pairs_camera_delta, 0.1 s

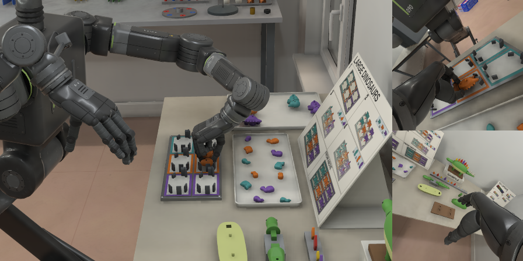R -172 33 1079, 4 89 46, 97 8 -24, 96, tips 15 -12 123, 21 106 124, 4 106 125, -13 107 122, -28 104 102. L 28 72 1588, -1 87 49, 100 1 -1, 9, tips 16 -29 125, 16 -60 126, 6 -45 63, -10 -43 56, -22 -41 51. Base. Camera 827, -4 -89 -46

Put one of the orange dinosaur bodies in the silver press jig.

R: position x=+0 y=+0 z=+0 | L: position x=+0 y=+0 z=+0 rotation rx=+0.0 ry=-0.1 rz=+0.0 grip=+1 thumb thumb_x=+0 thumb_y=+1 thumb_z=+0 index index_x=+0 index_y=-2 index_z=+0 middle middle_x=+0 middle_y=+0 middle_z=+0 ring ring_x=+0 ring_y=+0 ring_z=+0 little little_x=+0 little_y=+0 little_z=+0 | base forward=+0 left=+0 turn_left=+0.0
